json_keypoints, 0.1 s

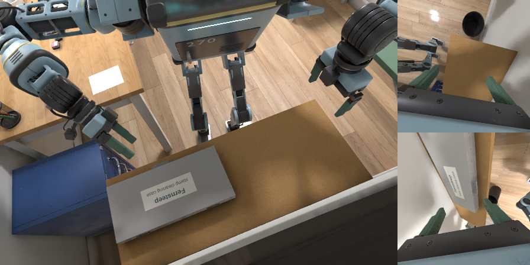R 415 -297 151, 48 54 -69, -74 -17 -65, 90. L 374 250 173, 0 0 -100, 97 22 0, 110. Base. Camera 684 -78 717, -43 -4 -90, 14 98 -11
{"right": {"points": [358.3, -362.7, 234.2, 456.1, -287.8, 186.9, 374.8, -306.8, 115.8]}, "left": {"points": [374.1, 249.5, 293.3, 437.6, 264.1, 173.4, 310.9, 235.1, 173.2]}, "base": [0.0, 0.0, 0.000]}

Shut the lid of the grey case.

{"done": true}
